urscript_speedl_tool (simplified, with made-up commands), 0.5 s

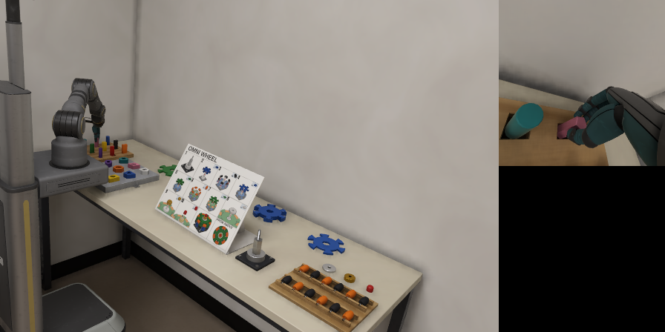R -739 736 2221, -1 100 -1, -23 1 97, 17, tips 13 24 104, 18 54 105, 3 54 106. Base. Camera 1597, 4 33 94, 99 -13 0

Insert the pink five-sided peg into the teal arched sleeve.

speedl(in_tool([0.000, 0.000, 0.000, 0.00, 0.00, 0.00]), a=5)
rq_move(255)
set_thumb([0.002, 0.025, -0.007])
set_index([0.000, -0.016, -0.005])
set_middle([0.000, -0.008, -0.003])
set_base([0.000, 0.000, 0.000])
